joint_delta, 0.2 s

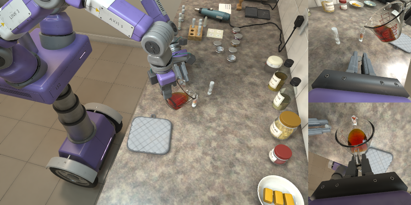R joints -32 61 -48 68 28 60 135, 599 -102 126, 10 7 -99, 57 -82 0, 16. L joints 16 60 12 83 67 26 47, 637 56 45, 49 -69 -53, -82 -57 0, 16. Torso joints 300. Camera 702 -574 664, -19 60 -77, 96 27 -3

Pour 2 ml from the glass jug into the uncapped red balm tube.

R499497500504501497498484 L501500501501500500499495
